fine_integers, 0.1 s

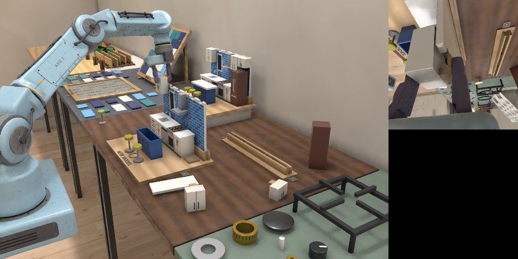R 637 318 227, 1 -25 -97, 100 0 1, 41. Base. Camera 88 -906 568, 44 82 -38, 88 -48 -2
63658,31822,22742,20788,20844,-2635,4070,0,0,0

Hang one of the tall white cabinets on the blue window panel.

63852,31771,22243,20782,20854,-2624,3318,-1,10,0
